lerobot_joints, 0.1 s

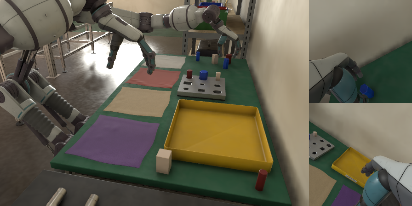R joints 101 76 -49 136 -111 87 -124, 584 -302 1036, 0 0 -100, 100 0 0, 119, tips 21 -13 152, 30 130 154, 6 130 155. L joints 97 48 -53 76 53 -69 28, 939 420 887, 0 -1 -100, -99 -10 0, 54, tips 21 -21 153, 30 -95 155, 5 -95 154. Torso joints 350. Base. Camera 840 -1034 1303, -20 86 -47, 97 23 0
{"right_j1.pos": 100.8, "right_j2.pos": 76.1, "right_j3.pos": -49.1, "right_j4.pos": 136.3, "right_j5.pos": -110.8, "right_j6.pos": 87.0, "right_j7.pos": -124.1, "right_grip.pos": 100, "right_thumb_x.pos": 21.3, "right_thumb_y.pos": -13.5, "right_thumb_z.pos": 151.9, "right_index_x.pos": 30.0, "right_index_y.pos": 129.6, "right_index_z.pos": 153.6, "right_middle_x.pos": 5.7, "right_middle_y.pos": 130.2, "right_middle_z.pos": 154.5, "left_j1.pos": 97.4, "left_j2.pos": 48.3, "left_j3.pos": -52.9, "left_j4.pos": 76.4, "left_j5.pos": 53.0, "left_j6.pos": -69.0, "left_j7.pos": 27.5, "left_grip.pos": 45, "left_thumb_x.pos": 20.8, "left_thumb_y.pos": -21.4, "left_thumb_z.pos": 152.9, "left_index_x.pos": 30.1, "left_index_y.pos": -95.4, "left_index_z.pos": 154.8, "left_middle_x.pos": 5.4, "left_middle_y.pos": -95.4, "left_middle_z.pos": 154.2, "t1.pos": 349.7, "forward.pos": 0.0, "left.pos": 0.0, "turn_left.pos": 0.0}

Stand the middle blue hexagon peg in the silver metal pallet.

{"right_j1.pos": 100.8, "right_j2.pos": 76.1, "right_j3.pos": -49.1, "right_j4.pos": 136.3, "right_j5.pos": -110.7, "right_j6.pos": 86.9, "right_j7.pos": -124.1, "right_grip.pos": 100, "right_thumb_x.pos": 21.3, "right_thumb_y.pos": -13.4, "right_thumb_z.pos": 152.0, "right_index_x.pos": 30.0, "right_index_y.pos": 129.5, "right_index_z.pos": 153.6, "right_middle_x.pos": 5.7, "right_middle_y.pos": 130.2, "right_middle_z.pos": 154.5, "left_j1.pos": 96.0, "left_j2.pos": 48.4, "left_j3.pos": -52.7, "left_j4.pos": 76.1, "left_j5.pos": 53.5, "left_j6.pos": -67.2, "left_j7.pos": 25.9, "left_grip.pos": 45, "left_thumb_x.pos": 20.9, "left_thumb_y.pos": -21.8, "left_thumb_z.pos": 152.9, "left_index_x.pos": 30.1, "left_index_y.pos": -95.5, "left_index_z.pos": 154.7, "left_middle_x.pos": 5.4, "left_middle_y.pos": -95.5, "left_middle_z.pos": 154.2, "t1.pos": 349.6, "forward.pos": -0.1, "left.pos": -0.1, "turn_left.pos": 0.0}
